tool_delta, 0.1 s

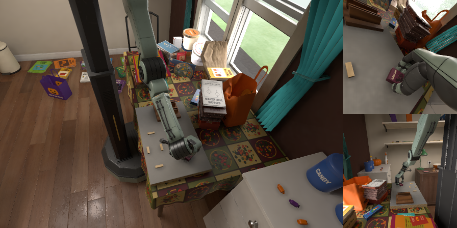R 145 817 448, 1 100 0, 62 -1 79, 43, tips 20 22 149, 31 84 150, 8 84 150, -13 48 80. Base. Camera 1655, 6 75 66, 100 -8 0

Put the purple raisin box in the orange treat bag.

R500500500500500500483t501515497i499494498m500496498r500500496 B500500500
